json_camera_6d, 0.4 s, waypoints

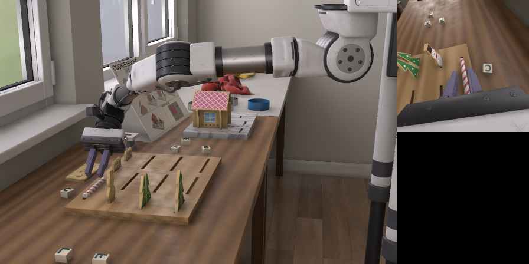R -265 101 1353, -16 82 -55, -98 -5 19, 22. Base. Camera 511, 0 -97 -26
{"arm": {"position": [-0.265, 0.101, 1.353], "rotation": [-0.128, -0.572, -0.810, -0.979, -0.055, 0.194], "gripper": 0.022}, "base": [0.000, 0.000, 0.000]}

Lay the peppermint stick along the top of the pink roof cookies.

{"arm": {"position": [-0.265, 0.130, 1.355], "rotation": [-0.137, -0.578, -0.804, -0.977, -0.052, 0.204], "gripper": 0.022}, "base": [0.000, 0.000, 0.000]}
